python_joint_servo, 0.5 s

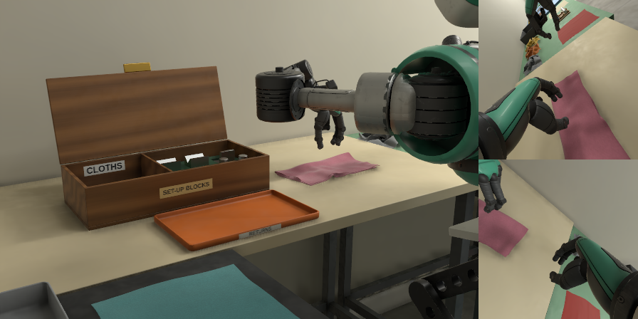R joints 112 74 -94 124 67 -70 55, 504 -242 130, 1 1 -100, 100 0 1, 22, tips 15 28 124, 24 65 125, 6 66 125, -10 40 66, -21 40 60. L joints 98 29 -88 78 112 -61 -41, 568 4 81, 0 -1 -100, -12 99 -1, 44, tips 15 -17 124, 24 -76 125, 6 -76 125, -10 -41 66, -22 -39 60. Torso joints 202. Base. Camera -514 946 434, 82 -50 -27, -52 -85 -1
right.servo_j([1.959, 1.290, -1.647, 2.172, 1.177, -1.229, 0.959])
right.gripper.move(0.022)
right.move_thumb(0.015, 0.028, 0.124)
right.move_index(0.024, 0.065, 0.125)
right.move_middle(0.006, 0.066, 0.125)
right.move_ring(-0.010, 0.040, 0.066)
right.move_little(-0.021, 0.040, 0.060)
left.servo_j([1.719, 0.509, -1.533, 1.353, 1.953, -1.061, -0.712])
left.gripper.move(0.044)
left.move_thumb(0.015, -0.017, 0.124)
left.move_index(0.024, -0.076, 0.125)
left.move_middle(0.006, -0.076, 0.125)
left.move_ring(-0.010, -0.041, 0.066)
left.move_little(-0.022, -0.039, 0.060)
torso.move(0.202)
base.move(0.000, 0.000, 0.000)

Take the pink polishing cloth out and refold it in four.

right.servo_j([1.964, 1.301, -1.641, 2.156, 1.198, -1.233, 0.923])
right.move_index(0.023, 0.066, 0.125)
right.move_ring(-0.010, 0.040, 0.065)
left.servo_j([1.728, 0.467, -1.545, 1.286, 2.001, -1.092, -0.796])
left.move_ring(-0.010, -0.041, 0.065)
left.move_little(-0.021, -0.039, 0.059)
